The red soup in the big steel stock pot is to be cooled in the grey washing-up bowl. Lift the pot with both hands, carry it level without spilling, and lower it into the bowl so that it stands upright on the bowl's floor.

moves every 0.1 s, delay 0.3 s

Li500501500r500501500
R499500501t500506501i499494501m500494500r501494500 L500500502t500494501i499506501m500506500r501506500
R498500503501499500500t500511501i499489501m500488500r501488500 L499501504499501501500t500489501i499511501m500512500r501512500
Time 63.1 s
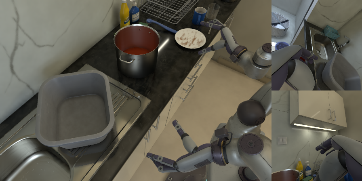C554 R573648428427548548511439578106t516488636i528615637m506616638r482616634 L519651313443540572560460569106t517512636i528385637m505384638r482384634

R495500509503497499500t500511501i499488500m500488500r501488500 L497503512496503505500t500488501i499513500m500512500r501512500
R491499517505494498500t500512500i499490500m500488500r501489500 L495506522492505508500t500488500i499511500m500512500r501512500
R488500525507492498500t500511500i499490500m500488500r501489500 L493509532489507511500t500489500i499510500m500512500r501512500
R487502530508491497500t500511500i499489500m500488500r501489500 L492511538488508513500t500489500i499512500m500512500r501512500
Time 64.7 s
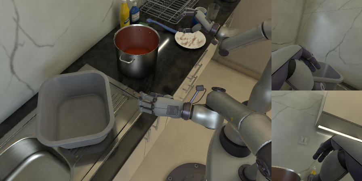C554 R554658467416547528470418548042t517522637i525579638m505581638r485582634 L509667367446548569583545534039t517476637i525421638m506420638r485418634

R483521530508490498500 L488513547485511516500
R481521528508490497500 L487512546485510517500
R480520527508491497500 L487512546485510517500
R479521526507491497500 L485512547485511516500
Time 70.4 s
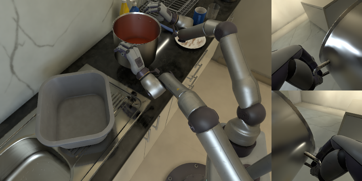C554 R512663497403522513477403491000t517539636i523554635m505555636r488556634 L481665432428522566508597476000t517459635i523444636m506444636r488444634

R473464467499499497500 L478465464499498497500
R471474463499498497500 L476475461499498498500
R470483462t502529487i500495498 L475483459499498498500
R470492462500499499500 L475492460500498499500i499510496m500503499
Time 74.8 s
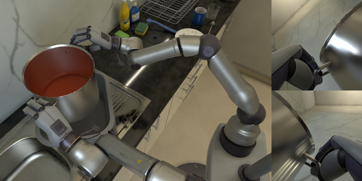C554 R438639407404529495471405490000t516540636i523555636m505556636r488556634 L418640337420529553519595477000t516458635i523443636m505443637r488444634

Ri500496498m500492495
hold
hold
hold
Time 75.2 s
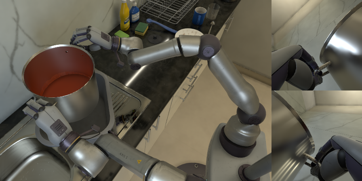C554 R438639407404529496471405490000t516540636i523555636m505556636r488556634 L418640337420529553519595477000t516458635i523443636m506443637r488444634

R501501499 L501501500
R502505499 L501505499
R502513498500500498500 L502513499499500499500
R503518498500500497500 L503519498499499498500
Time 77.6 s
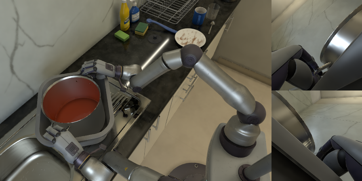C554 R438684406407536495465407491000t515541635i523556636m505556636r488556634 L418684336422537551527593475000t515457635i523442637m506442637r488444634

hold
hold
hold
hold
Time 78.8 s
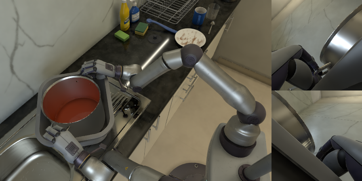C554 R438685406407538495463408491000t515541635i523557636m506557636r488556634 L418685336422541548531591473000t515457635i523441638m505441637r488444634

R506499500500500491500t501499499i500503500m500501499r500503500 L510500500496488490500t503500499i500499500m500498500r500497500
R506498498500500491500t501495500i501509501m500508500r499508500 L510500500497488491500t505504500i501494500m500492500r499492500
R507498498500501491500t502489500i501513501m500514500r498517500 L511500502498488493500t507512501i501487500m500487500r499484500
R510497498501501490500t502489501i501511501m500514501r499514500 L510500504499487495500t509514501i501486499
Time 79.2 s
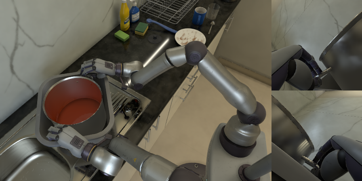C554 R439684406412547496454412491006t515537636i523559637m506559637r488558634 L422685334423556531549583473006t511461636i523438638m506439638r488442634

R513497498501500490500m500507501 L510501505499487495500t509514502i501492500
R514496497500500491500t500500501i500503500 L512503505499491495500t509513502i500499500
R515496496500500493500t500503500 L514502504499497495500t509512502i500503500
R518495495500500496500 L518499501499502495500t508511502
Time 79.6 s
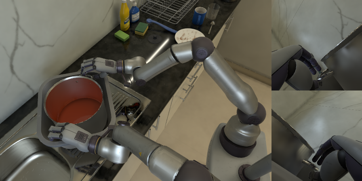C554 R443684405419559497442419491028t516527636i524571638m506573637r486573634 L425685333424563517560578481023t513466635i525426638m505427638r486427634

R519494495500500497500t500502500 L520495499499505496500
R520491495 L520491495500506497500
R521488496 L519487491500508499500t498504500
R522484499 L519484487500509500500t497502500
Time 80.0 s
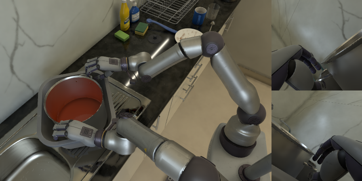C554 R450682404425566497434425491030t517527637i525574638m506574638r486575634 L431684334427568511566573483032t521474637i525426638m505425638r486425634

R523481502 L519482483500509500500t494494500
R523481503 L518482483500506500500t495492499
R522482503 L518483484500504500500
R522483503500499499500 L518484485500503500500
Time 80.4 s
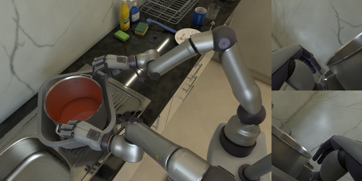C554 R459677402426567497433426491029t517528637i525574638m505574638r486575634 L440678331430569519565572475038t522480637i525426638m506425638r486425634

R522483503 L518483484500502500500t499498500
R522483505 L517483485500501500500
R521484505 L516484486500501500500
R513491503 L509491492
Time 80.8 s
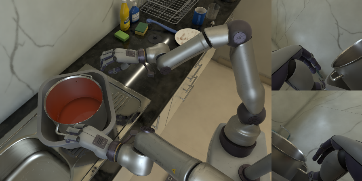C554 R469669403426568496433426490029t517528637i525574638m505574638r486575634 L448671324432569524562572470030t517472636i525426638m506425638r486425634

L503497497
hold
R500499500
hold
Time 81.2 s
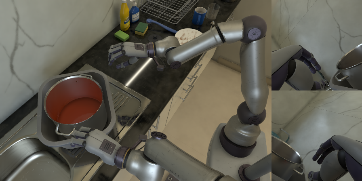C554 R478663405427568496433427490029t517528637i525574638m506574638r486575634 L454664318432569526562573470029t517471636i525426638m505425638r486425634

hold
hold
hold
hold
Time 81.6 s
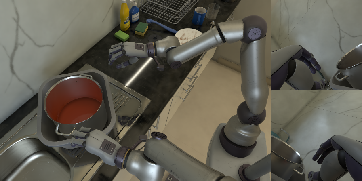C554 R478663405427568496433427490029t517528637i525574638m506574638r486575634 L454664318432569526562572469029t517471636i525426638m505425638r486425634

hold
hold
hold
hold
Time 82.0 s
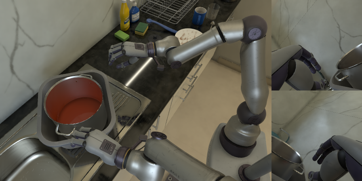C554 R478663405427568496433427490029t517528637i525574638m505574638r486575634 L454664318432569525562572469029t517471636i525426638m506425638r486425634

hold
hold
hold
hold
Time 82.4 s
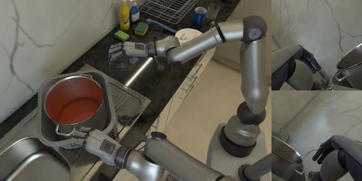C554 R478663405427568496433427490029t517528637i525574638m506574638r486575634 L454664318432569525562572469029t517471636i525426638m506425638r486425634

hold
hold
hold
hold
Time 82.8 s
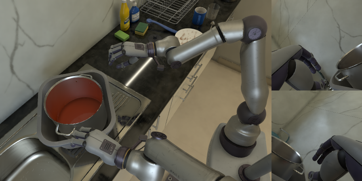C554 R478663405427568496433427490029t517528637i525574638m505574638r486575634 L454664318432569525562572469029t517471636i525426638m506425638r486425634

done
